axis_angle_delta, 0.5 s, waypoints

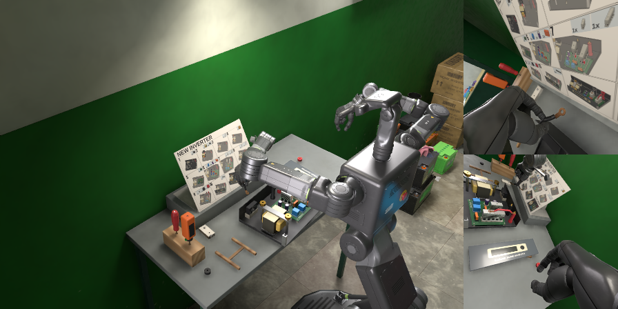R 373 -383 270, 0 0 -100, 70 71 0, 7, tips 15 31 124, 15 62 125, 6 43 74, -10 40 66, -21 39 60. L 512 160 152, -16 7 -98, -40 -92 0, 0, tips 15 -38 124, 16 -57 125, 7 -45 63, -10 -42 56, -22 -42 51. Base. Camera -532 1252 1375, 59 -57 -57, -70 -71 -1

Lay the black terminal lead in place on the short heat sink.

right position: 0.0 0.0 0.0; rotation: 0.64 -0.77 -0.04 0.1; gripper: 0.7; thumb: 0.0 0.0 0.0; index: 0.0 0.0 0.0; middle: 0.0 0.0 0.0; ring: 0.0 0.1 -0.1; little: 0.0 0.0 0.0
left position: -6.3 -11.9 -0.5; rotation: 0.00 -0.01 1.00 23.7; thumb: 0.1 -0.9 -0.3; index: 0.2 0.9 -0.3; middle: 0.0 0.0 0.0; ring: 0.0 0.0 0.0; little: 0.1 0.0 0.0
base: 0.0 0.0 0.0
